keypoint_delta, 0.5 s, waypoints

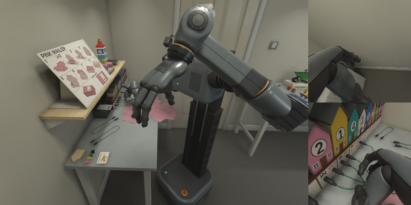R -276 685 1228, -45 89 -10, -11 5 99, 11, tips 17 27 108, 26 65 109, 6 44 75, -13 40 66. L 4 221 342, 0 100 0, 79 0 61, 96, tips 17 13 122, 29 -106 123, 6 -107 125, -18 -107 121. Base. Camera 743, 0 51 86, 100 0 0

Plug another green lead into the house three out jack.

R487505329530500462504501464t500501500i500500500m500500500r500501499 L500500500 B500500500
